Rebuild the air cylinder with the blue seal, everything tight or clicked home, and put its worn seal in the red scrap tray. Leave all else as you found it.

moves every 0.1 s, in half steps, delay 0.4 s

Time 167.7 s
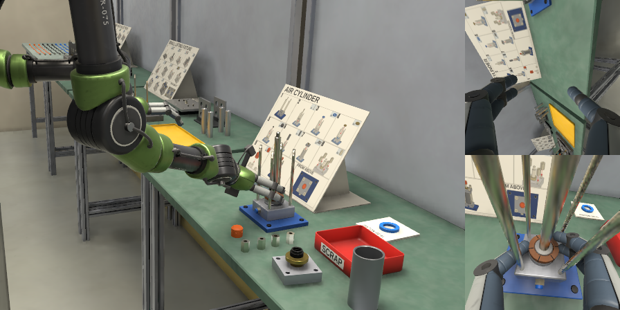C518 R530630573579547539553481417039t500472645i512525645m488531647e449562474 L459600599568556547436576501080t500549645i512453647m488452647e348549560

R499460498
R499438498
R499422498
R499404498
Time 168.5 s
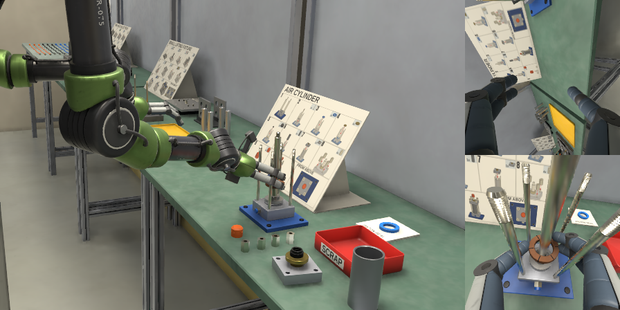C518 R530619573579547539553481417038t500472645i512523645m488531647e446562471 L459600598568556547436576501080t500549645i512453647m488452647e348549560

R502380495
R518408477
R536444453
R556482429
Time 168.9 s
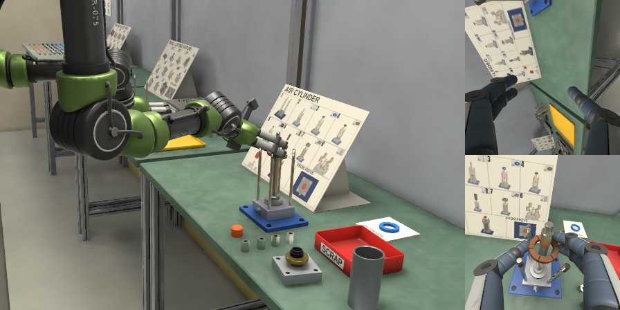C518 R530598573579547539553481417038t500472645i512523645m488531647e444562468 L459600599568556547436576501080t500549645i512453647m488452647e348549560

R570508415
R577524407500500500500
R576536405497502503500
R574546409496504506500
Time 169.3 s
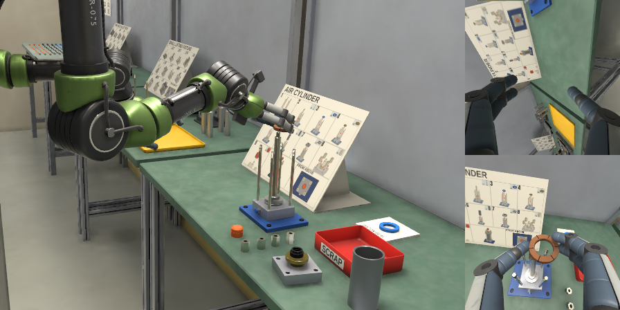C518 R534584568579547539553481417038t500472645i512523645m488531647e443562467 L459600599568556547436576501080t500549645i512453647m488452647e348549560

R572556414494506511500
R569566419493506514500
R567574423492508517500
R564580426491508519500
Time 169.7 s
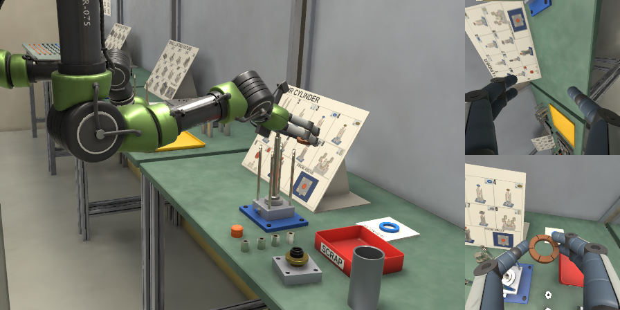C518 R547588552578548539553481417038t500472645i512523645m488531647e442562466 L459600598568556547436576501080t500549645i512453647m488452647e348549560

R562582427489508520500
R561580430489508520500
R559576430489508520500
R550566441492508517500
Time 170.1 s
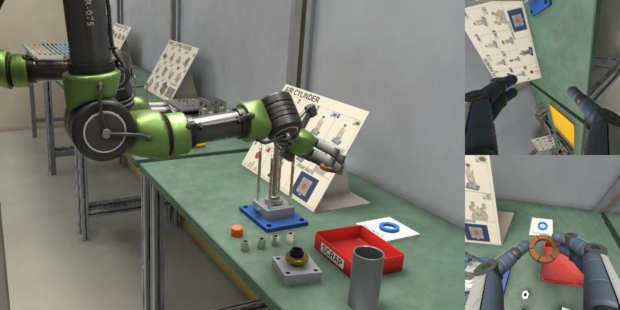C518 R559600538575556534552482416038t500472645i512523645m488531647e447562469 L459600598568556547436576501080t500549645i512453647m488452647e348549560

R538552453493506514500
R522532471
hold
hold
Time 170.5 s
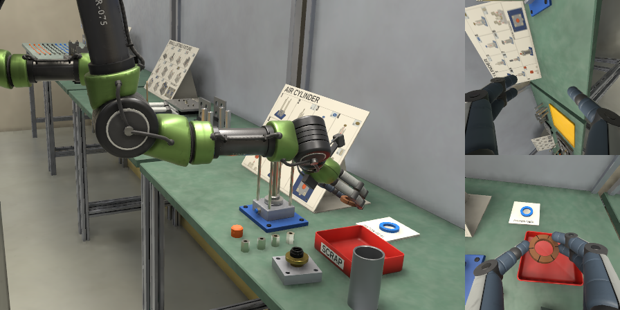C518 R570614526569567528550484415038t500472645i512523645m488531647e457561471 L459600598568556547436576501080t500549645i512453647m488452647e348549560

hold
hold
hold
hold
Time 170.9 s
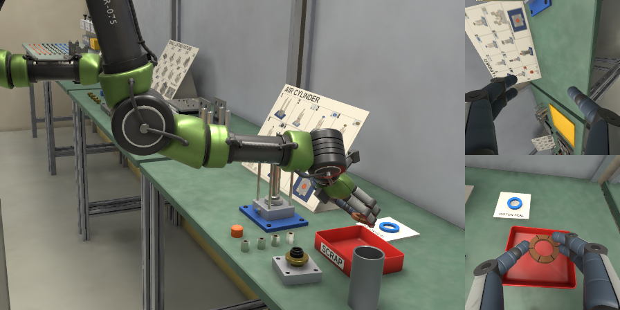C518 R574620521566571525549484414038t500472645i512523645m488531647e464560472 L459600598568556548436576501080t500549645i512453647m488452647e348549560

R500520500497500503500
R500542500495500509500
R498556501496500511500
R500558500496500511500
R498556501496500511500
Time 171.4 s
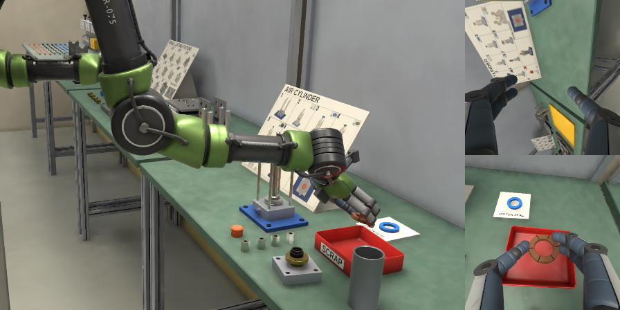C518 R574620521566571525549484414038t500472645i512523645m488531647e464560472 L459600598568556547436576501080t500549645i512453647m488452647e348549560

R500554500495500509500
R498552501497500508500
R498546501496500506500
R497530499498500505500
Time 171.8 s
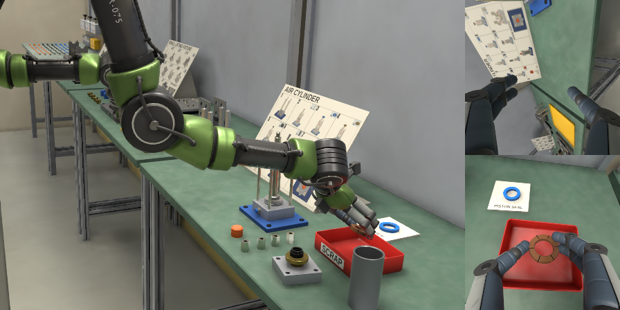C518 R574628521562575523550485415038t500472645i512523645m488531647e468559473 L459600598568556548436576501080t500549645i512453647m488452647e348549560

hold
R497502499
hold
hold
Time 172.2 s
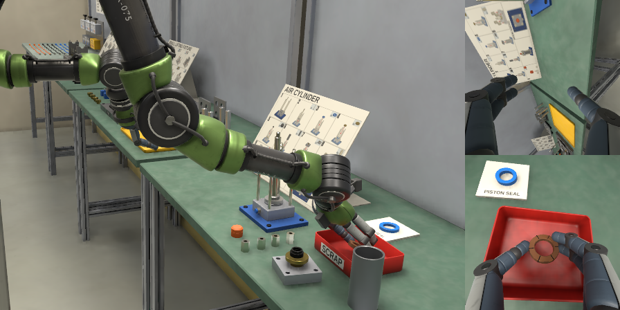C518 R574638521559578521551485415038t500472645i512523645m488531647e474557475 L459600598568556548436576501080t500549645i512453647m488452647e348549560

hold
Rt500505499m500492498
Rt500502500m500497500
Rt500499500i500501500m500501500
Rt500498500i500502500m500502500
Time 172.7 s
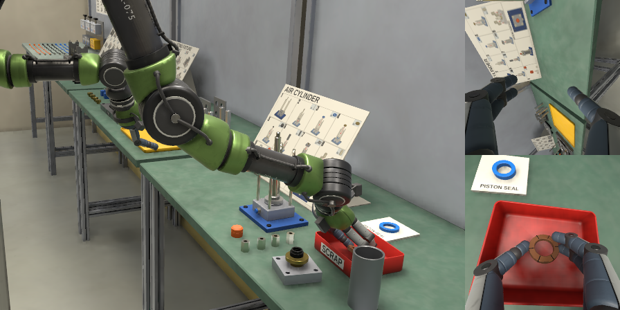C518 R574640521558579521551485415038t500472645i512523645m488531647e475556475 L459600598568556548436576501080t500549645i512453647m488452647e348549560

Rt500497500i500504500m500503500
Rt500496500i500505500m500504500
Rt500493500i500511501m500506500
Ri500510501m500502500
Ri500508501
Rt500498501
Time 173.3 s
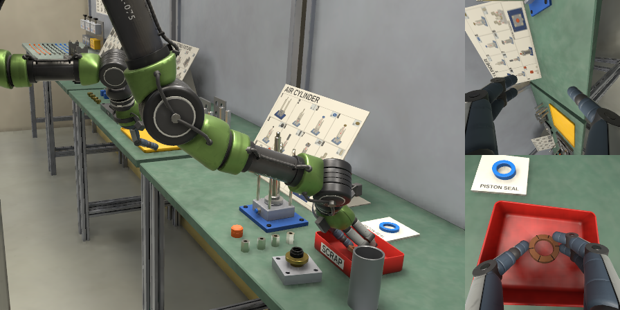C518 R574640521558579521551485415042t500470645i512524645m488534647e475556475 L459600598568556548436576501080t500549645i512453647m488452647e348549560

Ri500502500
hold
hold
hold
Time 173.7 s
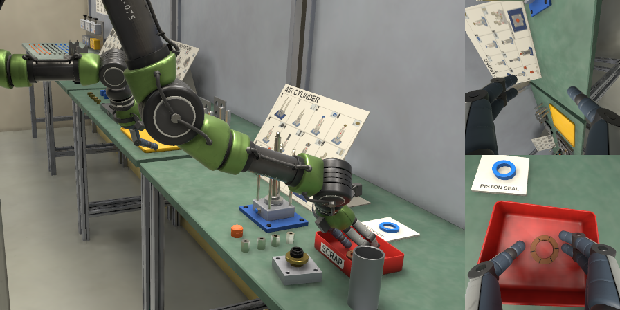C518 R574640521558579521551485415056t500463645i512535646m488538647e475556475 L459600598568556548436576501080t500549645i512453647m488452647e348549560

R499494498
R499474498501500497500
R499452498
R497432497503500497500
R499422492504502498500
R502424475502510505500
R508428459500518515500
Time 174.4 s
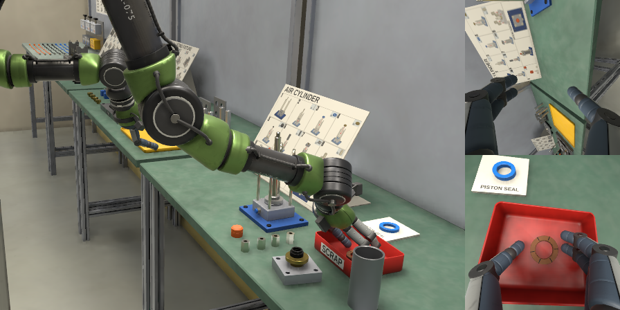C518 R575639521558579521551485415058t500462646i512537646m488537647e475557475 L459600598568556548436576501080t500549645i512453647m488452647e348549560

R512442442500526526500
R513454435498528531500
R515462430500530535500
R514464428498530536500
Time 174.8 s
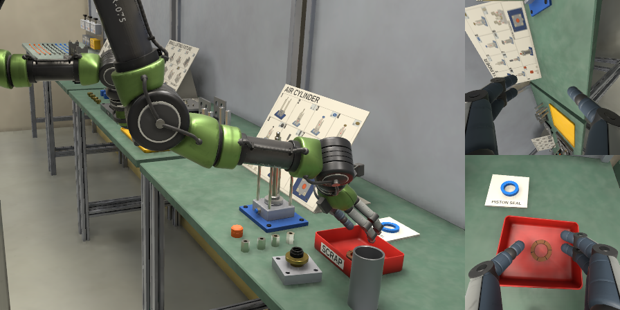C518 R574627520558578521549486414058t500462646i512537646m488537647e469558473 L459600598568556548436576501080t500549645i512453647m488452647e348549560

R514464428498532536500
R513464429497532534500
R513464429497532534500
R514464428499530533500
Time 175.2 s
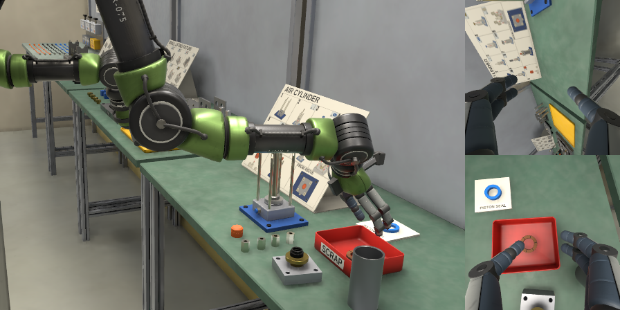C518 R576618509547587513537494407058t500462646i512537646m488537647e472558472 L459600598568556547436576501080t500549645i512453647m488452647e348549560

R514466428500530535500
R514466428498530536500
R513466431497530534500
R512468438498528531500
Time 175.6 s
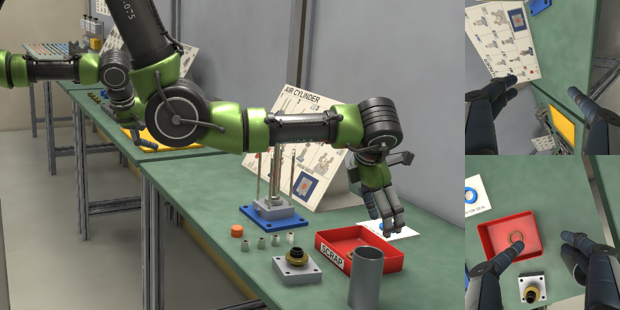C518 R579612496529595505519499402058t500462646i512537646m488537647e480555470 L459600598568556548436576501080t500549645i512453647m488452647e348549560

R508478457498520520500
hold
hold
R496496500500500500500
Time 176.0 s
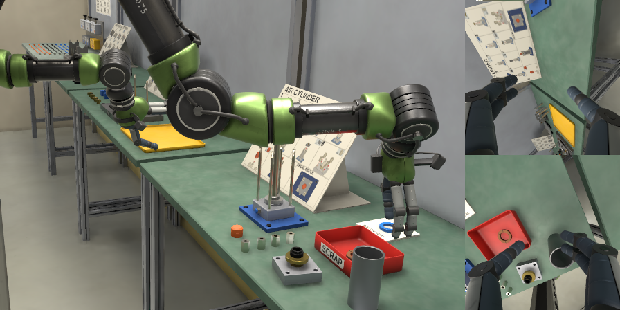C518 R581607484509600501501501400058t500462646i512537646m488537647e490550467 L459600598568556548436576501080t500549645i512453647m488452647e348549560

hold
hold
hold
hold
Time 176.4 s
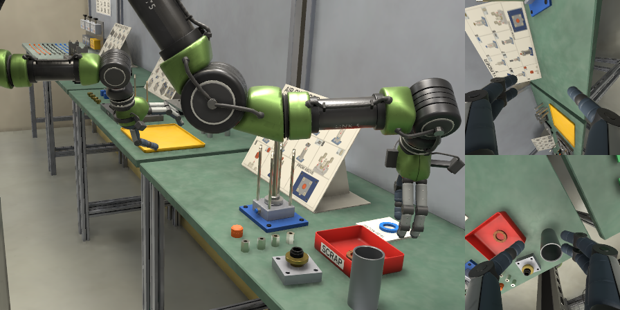C518 R582604478500600500492500400058t500462646i512537646m488537647e494547465 L459600598568556548436576501080t500549645i512453647m488452647e347549560

B502500504
B508498517
B517495534
B525493549
B531492560
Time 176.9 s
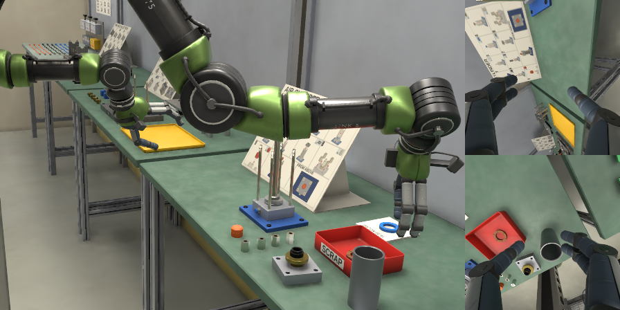C518 R582604478500600500492500400058t500462646i512537646m488537647e494548465 L459600598568556548436576501080t500549645i512453647m488452647e348549560

B535492567
R503502503 B535492568
B532492563
B526493553
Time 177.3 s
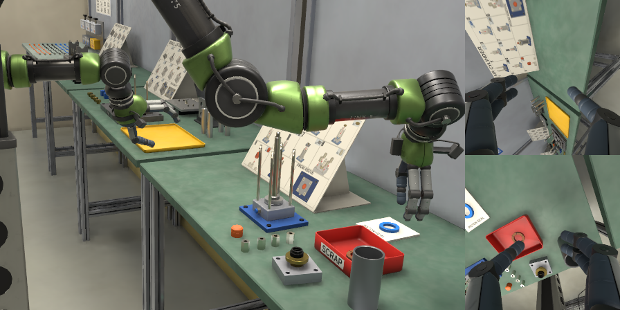C518 R591603499501600501503501400058t500462646i512537646m488537647e504547474 L456600605562556555436577494080t500549645i512453647m488452647e350549557

B519495538
B510498521
hold
hold
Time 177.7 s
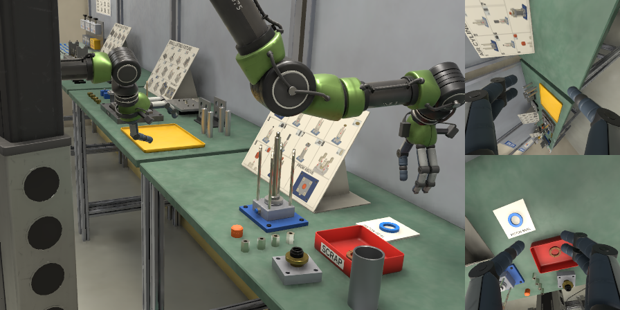C518 R605605540500600500522500403058t500462646i512537646m488537647e523547498 L453600618550557565438576482080t500549645i512453647m488452647e355549549

hold
hold
hold
hold
